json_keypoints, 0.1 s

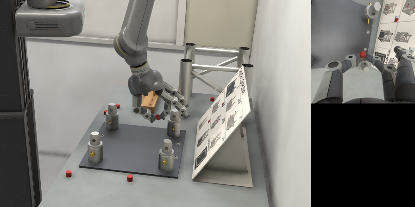R 409 -183 166, 34 12 -93, 94 -15 32, 13, tips 0 -20 176, 30 95 176, 0 16 178, -30 95 176. Base. Camera 237 -1446 775, 12 91 -41, 99 -11 4
{"arm": {"points": [368.3, -196.7, 277.7, 393.6, -180.1, 160.4, 424.4, -185.0, 171.0], "thumb": [0.0, -20.4, 175.5], "index": [30.3, 95.2, 176.2], "middle": [0.0, 15.8, 177.7], "ring": [-30.3, 95.4, 175.9]}, "base": [0.0, 0.0, 0.000]}

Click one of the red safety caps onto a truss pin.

{"arm": {"points": [372.5, -191.1, 257.6, 411.0, -157.9, 148.5, 429.4, -161.0, 155.8], "thumb": [0.0, -13.6, 173.4], "index": [30.3, 94.8, 176.4], "middle": [0.0, 5.1, 173.6], "ring": [-30.3, 95.0, 176.1]}, "base": [0.2, 0.0, 0.000]}
